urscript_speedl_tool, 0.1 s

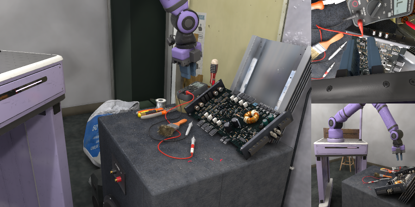R 119 257 941, 14 97 19, 75 -23 62, 16. Camera 418, 0 37 93, 100 -1 0

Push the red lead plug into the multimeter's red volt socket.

speedl(in_tool([0.007, -0.002, -0.007, 0.00, 0.00, 0.00]), a=5)
rq_move(211)
